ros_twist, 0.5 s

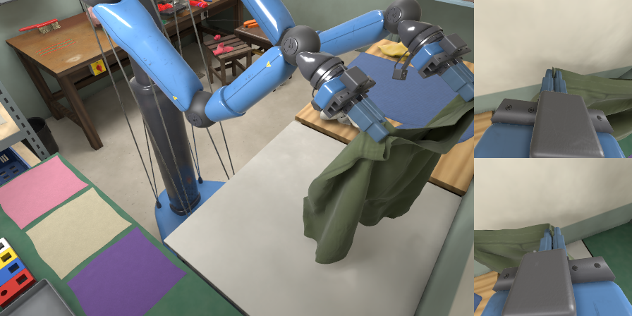R 716 -150 684, 90 -26 -34, -28 -96 0, 7. L 821 67 683, 85 -41 -34, -43 -90 0, 6. Base. Camera 769 -619 1047, -44 54 -72, 80 60 -3

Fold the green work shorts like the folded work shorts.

right_twist: {linear: {x: 0.098, y: -0.037, z: -0.033}, angular: {x: 0.02, y: 0.02, z: -0.08}}
right_gripper: {position: 0.006}
left_twist: {linear: {x: 0.101, y: -0.029, z: -0.033}, angular: {x: 0.01, y: 0.03, z: 0.00}}
left_gripper: {position: 0.000}
cmd_vel: {linear: {x: 0.000, y: 0.000}, angular: {z: 0.000}}
